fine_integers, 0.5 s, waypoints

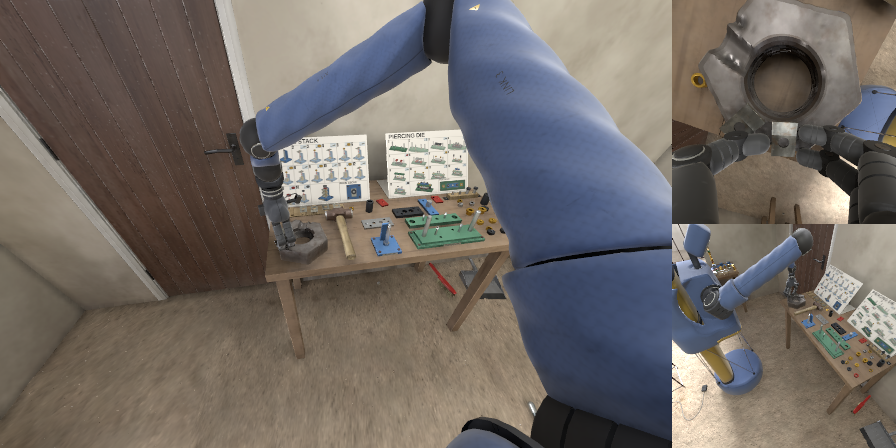R 735 18 862, -1 0 -100, -97 -24 1, 31, tips 0 -28 158, 15 26 160, -15 26 160. Base. Head -14 38. Camera 141 -24 1381, 76 -19 -62, -24 -97 0
73529,1820,86171,24643,-19326,-174,3101,0,-2772,15846,1517,2570,15978,-1517,2588,16013,0,0,0,-2434,6634

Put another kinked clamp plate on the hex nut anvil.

79738,-786,89159,20034,-24079,-197,3079,0,-2763,15848,1517,2531,15971,-1517,2519,16023,8,2,2,-2430,6638
